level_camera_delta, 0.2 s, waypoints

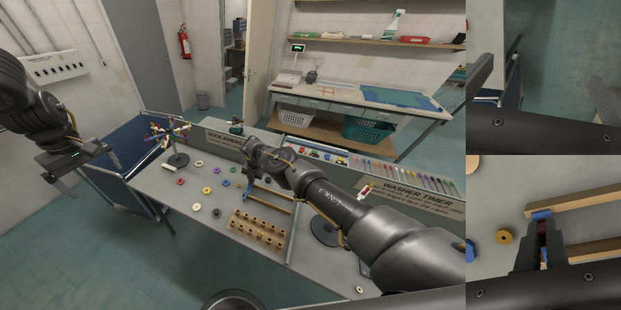R 105 710 533, 0 100 0, 90 0 -43, 8. L -391 356 280, 0 100 0, -51 0 -86, 110. Base. Camera 1626, 0 68 73, 100 0 0

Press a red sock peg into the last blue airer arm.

R500505500500500500492 L500500502500500500500 B500500500
